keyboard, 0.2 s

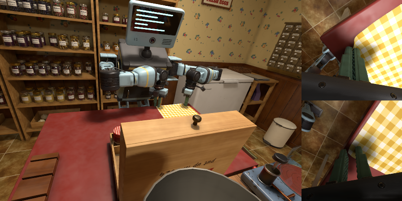R 91 455 845, 3 100 -2, 90 -4 -43, 15. L 298 455 898, -2 100 -4, -43 -4 -90, 2. Base. Camera 468, 5 45 89, 99 -11 0

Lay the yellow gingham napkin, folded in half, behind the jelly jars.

R> d1 r1 x15 L> x2
